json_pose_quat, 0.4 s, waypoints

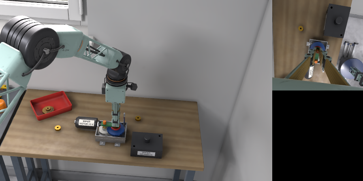R 811 -499 99, 0 0 -100, -100 -1 0, 14. Camera -290 -601 1237, 76 1 -65, 6 -100 5
{"arm": {"position": [0.811, -0.499, 0.099], "rotation": [0.000, 0.709, -0.705, -0.001], "gripper": 0.014}}

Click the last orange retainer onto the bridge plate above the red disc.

{"arm": {"position": [0.811, -0.499, 0.085], "gripper": 0.000}}
